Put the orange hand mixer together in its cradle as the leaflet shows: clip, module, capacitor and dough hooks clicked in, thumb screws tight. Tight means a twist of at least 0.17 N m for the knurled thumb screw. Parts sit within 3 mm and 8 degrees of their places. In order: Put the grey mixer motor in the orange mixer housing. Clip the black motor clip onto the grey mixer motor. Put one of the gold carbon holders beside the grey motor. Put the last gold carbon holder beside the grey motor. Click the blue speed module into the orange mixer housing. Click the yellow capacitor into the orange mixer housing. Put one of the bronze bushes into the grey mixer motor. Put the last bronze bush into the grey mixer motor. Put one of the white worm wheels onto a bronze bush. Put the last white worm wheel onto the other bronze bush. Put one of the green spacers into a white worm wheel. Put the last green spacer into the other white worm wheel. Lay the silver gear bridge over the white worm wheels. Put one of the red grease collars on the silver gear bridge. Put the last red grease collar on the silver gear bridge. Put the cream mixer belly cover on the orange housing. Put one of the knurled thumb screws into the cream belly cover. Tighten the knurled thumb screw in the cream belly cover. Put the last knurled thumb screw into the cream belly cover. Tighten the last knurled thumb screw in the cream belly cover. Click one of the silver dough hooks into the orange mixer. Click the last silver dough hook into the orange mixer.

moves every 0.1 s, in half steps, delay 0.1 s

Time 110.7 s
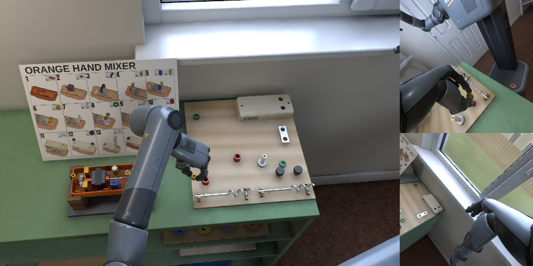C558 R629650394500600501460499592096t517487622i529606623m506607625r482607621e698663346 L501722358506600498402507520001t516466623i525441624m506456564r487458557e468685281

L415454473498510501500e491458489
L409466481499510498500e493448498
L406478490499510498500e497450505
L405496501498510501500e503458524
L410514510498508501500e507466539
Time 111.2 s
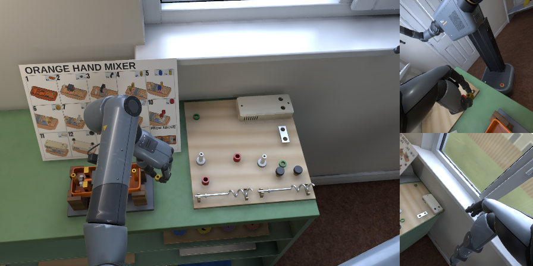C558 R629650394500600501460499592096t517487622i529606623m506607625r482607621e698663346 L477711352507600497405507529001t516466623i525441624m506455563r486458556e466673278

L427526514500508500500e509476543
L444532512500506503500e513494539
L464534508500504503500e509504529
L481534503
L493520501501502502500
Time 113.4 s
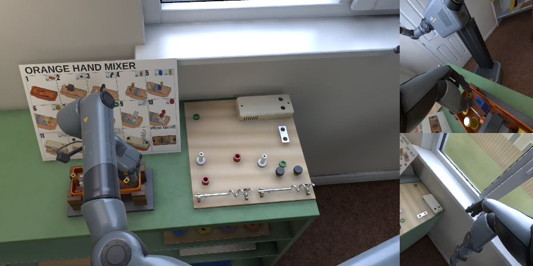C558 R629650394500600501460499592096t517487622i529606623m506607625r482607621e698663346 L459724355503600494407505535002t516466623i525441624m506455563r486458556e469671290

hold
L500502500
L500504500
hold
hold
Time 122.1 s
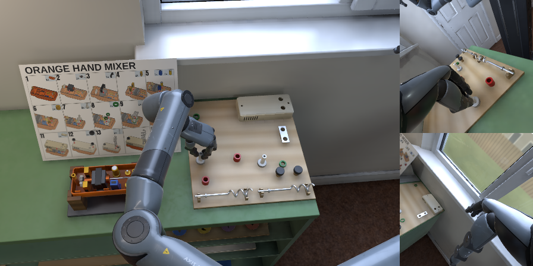C558 R629650394500600501460499592096t517487622i529606623m506607625r482607621e698663346 L508737382506600500401506511006t517467624i524446625m506445625r487460567e476677302

Lt501486496i500503498m500503498
Lt501488496i500504498m500504498r500500497
L500490497i499506498m500505498r500500497
L499472498r500500497e496480498
L488456495500494500500r500500497
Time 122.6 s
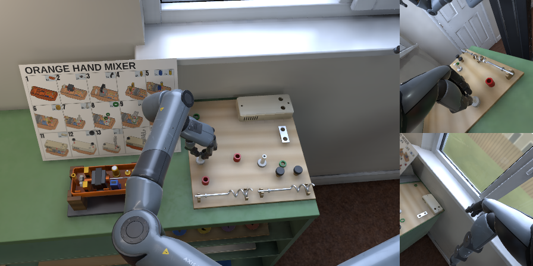C558 R629650394500600501460499592096t517487622i529606623m506607625r482607621e698663346 L508736382506600500401506511003t517464623i524444625m506444624r487460562e476677301

L471450488498486501500r500500497
L450444480498478501500
L437438473500474500500r500499498
L428436470500472500500
L425438470500472500500
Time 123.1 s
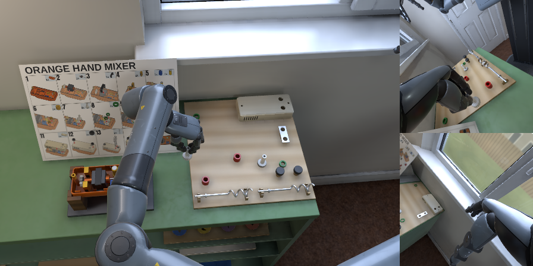C558 R629650394500600501460499592096t517487622i529606623m506607625r482607621e698663346 L496721377505600500400505493003t517464623i524445625m506444624r487459558e471670293

L420446469499472498500r500499499e483466451
L416456468499472498500
L410470465500470500500
L408486462498470501500
L413498465498474501500
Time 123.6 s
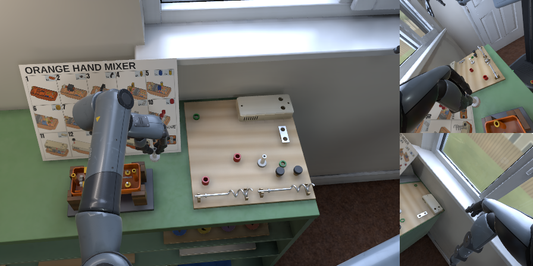C558 R629650394500600501460499592096t517487622i529606623m506607625r482607621e698663346 L474709368505600501406505467003t517464623i524445625m506444624r487458557e466662279

L424506471500478500500
L440512478500482500500
L460518485498490501500
L479516492498496501500e500500497
L492508497e502494499
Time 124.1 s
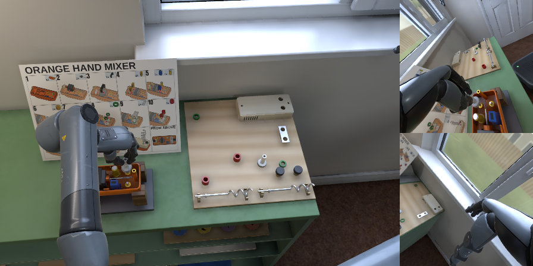C558 R629650394500600501460499592096t517487622i529606623m506607625r482607621e698663346 L457712362504600501412505452003t517464623i524445625m506444624r487458557e465662271

hold
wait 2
L500500500
hold
hold
Lt500491497m500505497r500499499
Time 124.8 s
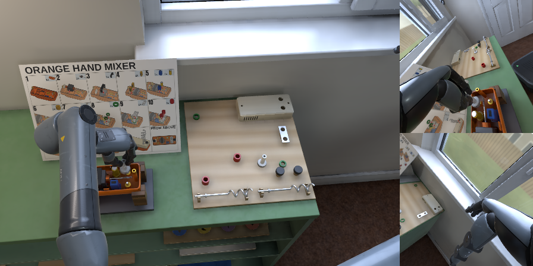C558 R629650394500600501460499592096t517487622i529606623m506607625r482607621e698663346 L457713362504600501413504452003t517464623i524445625m506444624r487458557e465662272

L502502499503500497500
L502506499503500495500
L500508500505500493500
L500508500503500495500
L500506500
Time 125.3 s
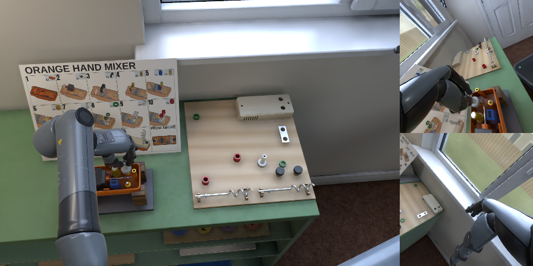C558 R629650394500600501460499592096t517487622i529606623m506607625r482607621e698663346 L457714362508600504413509452003t517464623i524445624m506444624r486457556e465663271

L500504500502500499500
L500504500
hold
L500504500
hold
L500506500
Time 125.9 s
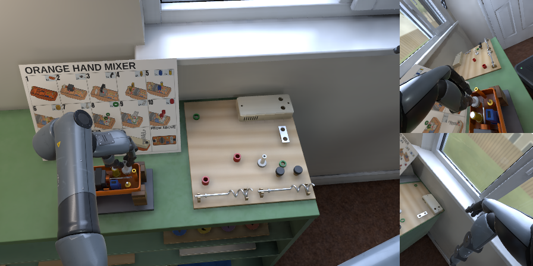C558 R629650394500600501460499592096t517487622i529606623m506607625r482607621e698663346 L457715362509599505413510452003t517464623i524445624m506445624r486457556e465663271

L500508500
L500510500
L499514498
L499500498
hold
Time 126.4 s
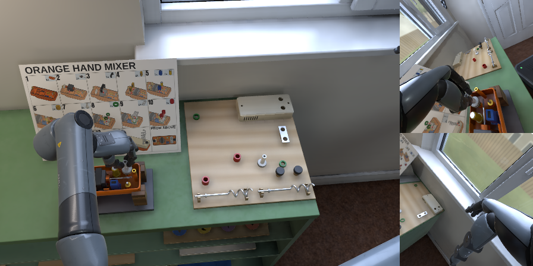C558 R629650394500600501460499592096t517487622i529606623m506607625r482607621e698663346 L457715362509599505413510452003t517464623i524445624m506444624r486457556e465664271

hold
hold
hold
hold
L500494500
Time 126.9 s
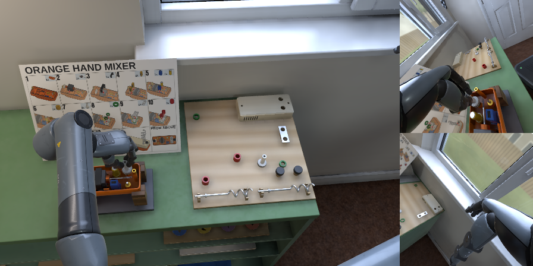C558 R629650394500600501460499592096t517487622i529606623m506607625r482607621e698663346 L457715362509600505413510452003t517464623i524445624m506444624r486457556e465663271

L500488500
L500488500
hold
hold
hold
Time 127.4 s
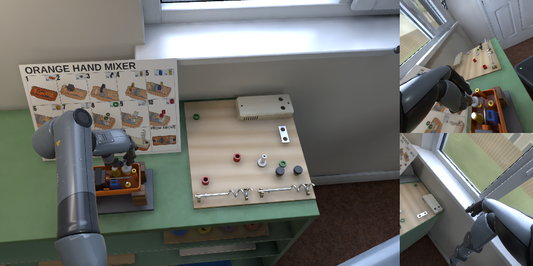C558 R629650394500600501460499592096t517487622i529606623m506607625r482607621e698663346 L457713362509600505413510452003t517464623i524445624m506444624r486457556e465663271

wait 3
L500502500498500501500
L500506500496500501500
L498508501494500500500
L500506500
L500504500t502491498i499507498m500505499
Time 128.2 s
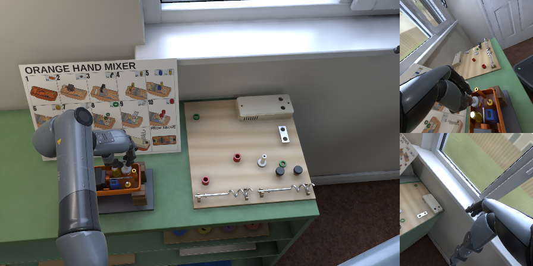C558 R629650394500600501460499592096t517487622i529606623m506607625r482607621e698663346 L457715362509600502413508452003t517464623i524445624m506444624r486457556e465663272

L500504500
hold
L502504499
hold
L500502500
